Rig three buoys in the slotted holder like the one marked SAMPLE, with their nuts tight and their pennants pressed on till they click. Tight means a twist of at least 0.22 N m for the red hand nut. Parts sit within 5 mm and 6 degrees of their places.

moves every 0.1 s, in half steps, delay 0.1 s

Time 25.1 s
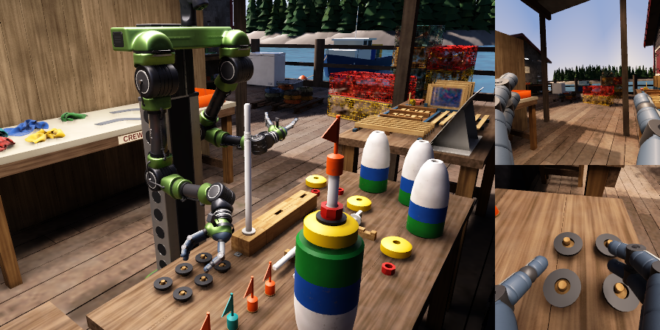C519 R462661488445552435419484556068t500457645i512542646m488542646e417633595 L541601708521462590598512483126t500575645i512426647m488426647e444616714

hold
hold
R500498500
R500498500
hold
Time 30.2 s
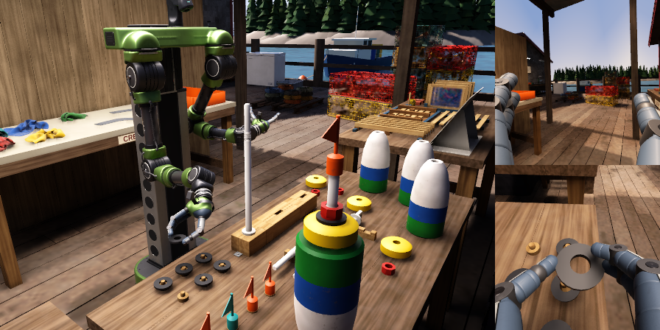C519 R443649515449550430416491554042t500470645i512523646m488534647e400633631 L518601748520462590598512483126t500575645i512426647m488426647e420616756

B462516501
B473511500
B485506500
hold
hold
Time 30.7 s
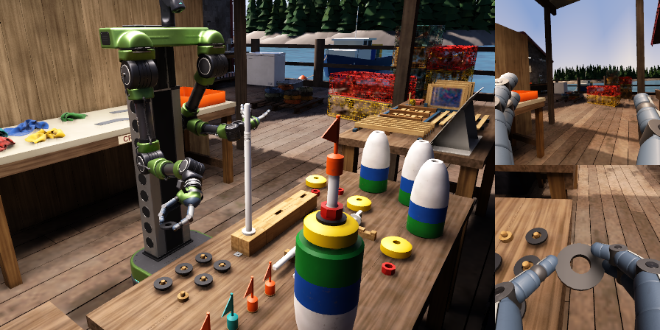C519 R434649530450550430416491554042t500470645i512523646m488534647e393633643 L510601764520462590598512483126t500575645i512426647m488426647e414616768

hold
hold
hold
R511466502500502500500
R528436498501502498500
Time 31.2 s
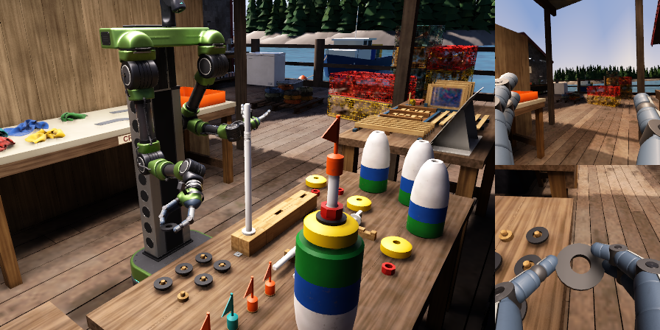C519 R435649529449550430416491554042t500470645i512523646m488534647e394633642 L510601762520462590598512483126t500575645i512426647m488426647e414616768

R545400497500504497500
R550380501501504496500
R553364503501506496500
R551356505501506496500
R551354505501506496500
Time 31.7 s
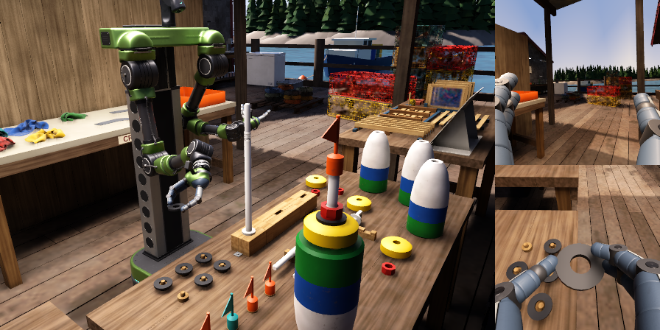C519 R445625529448552432418493557042t500470645i512523646m488534647e406631630 L510601762520462590598512483126t500575645i512426647m488426647e414616768

R550354506501504496500
R552354508501504496500
R552354508501504496500
R550354509502504494500
R549354511502502494500
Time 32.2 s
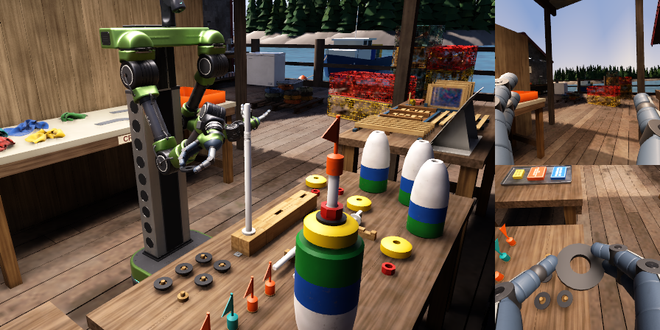C519 R457592530448554434420495559042t500470645i512523646m488534647e427620615 L510601762520462590598512483126t500575645i512426647m488426647e414616768

R552354510502502494500
R555356510
R563360512501502498500
R575368514502502501500
R594384520503500505500
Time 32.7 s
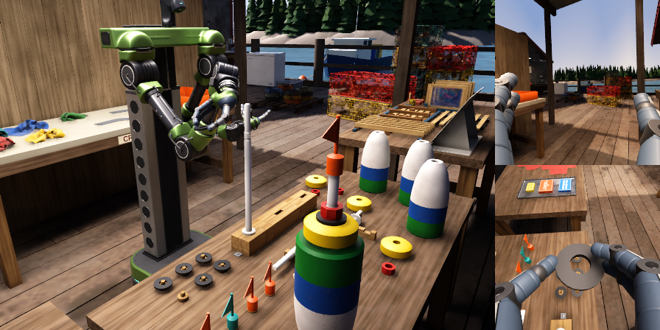C519 R470560532449557436420496560042t500470645i512523646m488534647e450598605 L510601762520462590598512483126t500575645i512426647m488426647e414615768

R607402526505498510500t500508499m500486497
R616434531505498512500
R613464534504498514500
R599494533504498514500
R576510529504498511500
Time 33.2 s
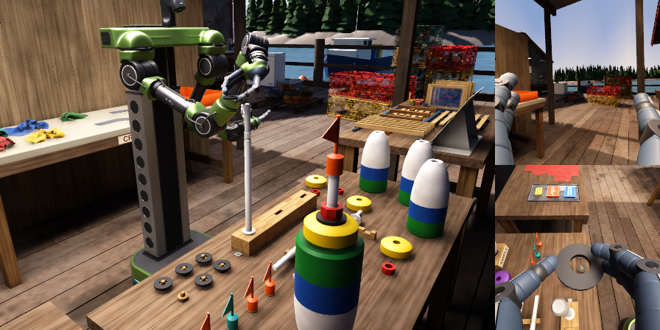C519 R495544539444555438421487560042t500470645i512523646m488533646e467578608 L510602762520462590598512483126t500575645i512426647m488426647e413615768

R544512517
hold
hold
hold
hold
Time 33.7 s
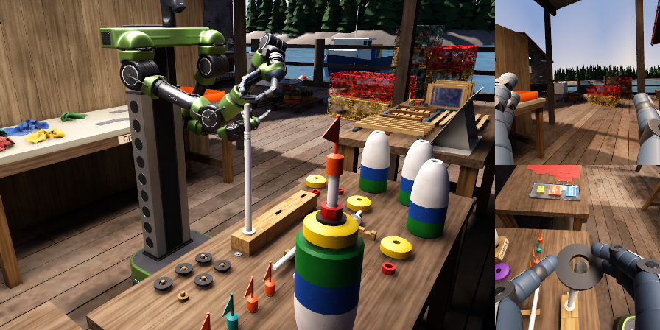C519 R503545541442553438421483559042t500470645i512523646m488533646e469576610 L510601762520462590598512483126t500575645i512426647m488426647e413615768

hold
hold
R496498499
hold
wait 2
R490510499
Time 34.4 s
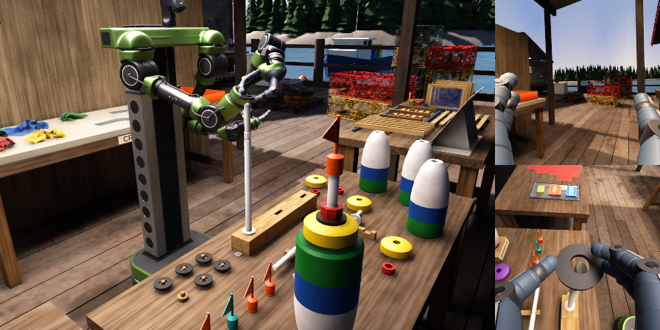C519 R503545541442553438421483559042t500470645i512523646m488533646e469576610 L510601762520462590598512483126t500575645i512426647m488426647e413615768

R484520500
R484524500
R492518501
R497516500
R497518500
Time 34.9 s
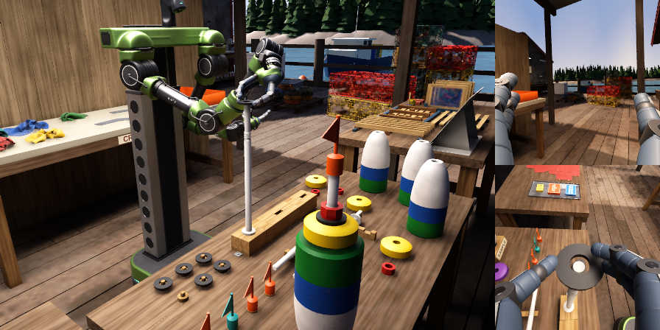C519 R501550541442553438421483559041t500470645i512523646m488533646e467580611 L510601762520462590598512483126t500575645i512426647m488426647e413615768

R497530500
R497546500
R499570502
R499588502
R499608502
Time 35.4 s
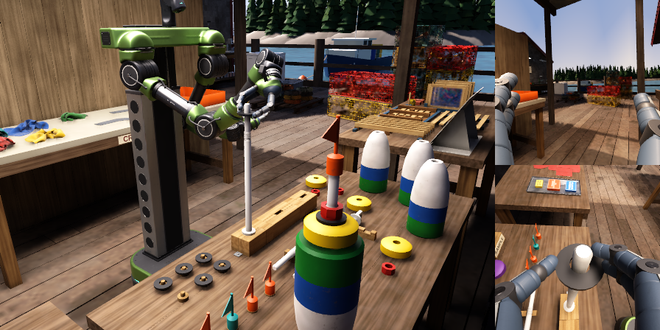C519 R501562541442553438421483559041t500470645i512523646m488533646e463588612 L510601762520462590598512483126t500575645i512426647m488426647e413615768

R497618500
R497624500
R497624500
R499624502
R499624502
